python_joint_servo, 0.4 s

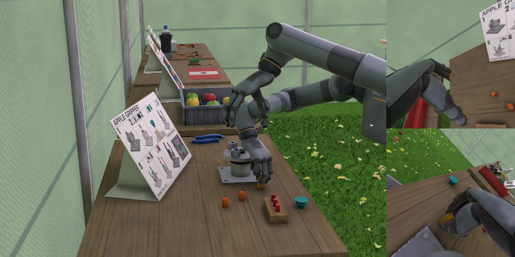R joints 21 67 -22 120 100 -74 -50, 463 -207 890, -1 0 -100, -1 100 0, 15, tips 16 30 124, 25 63 125, 6 60 124, -13 41 61. L joints 101 37 -64 74 -110 87 -123, 609 -54 1156, 0 0 -100, -100 0 0, 96, tips 17 13 122, 29 -106 123, 6 -107 125, -18 -107 121. Torso joints 626. Base. Camera 1218 1041 1510, -36 -88 -29, -92 39 -2
right.servo_j([0.358, 1.177, -0.384, 2.087, 1.737, -1.299, -0.867])
right.gripper.move(0.015)
right.move_thumb(0.016, 0.030, 0.124)
right.move_index(0.025, 0.063, 0.125)
right.move_middle(0.006, 0.060, 0.124)
right.move_ring(-0.013, 0.041, 0.061)
left.servo_j([1.766, 0.650, -1.116, 1.292, -1.913, 1.522, -2.145])
left.gripper.move(0.096)
left.move_thumb(0.017, 0.013, 0.122)
left.move_index(0.029, -0.106, 0.123)
left.move_middle(0.006, -0.107, 0.125)
left.move_ring(-0.018, -0.107, 0.121)
torso.move(0.626)
base.move(0.000, 0.000, 0.000)

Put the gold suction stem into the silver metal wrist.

right.servo_j([0.380, 1.198, -0.345, 2.107, 1.778, -1.330, -0.836])
right.gripper.move(0.000)
right.move_thumb(0.020, 0.055, 0.115)
right.move_index(0.024, 0.050, 0.120)
right.move_middle(0.006, 0.049, 0.119)
right.move_ring(-0.013, 0.042, 0.057)
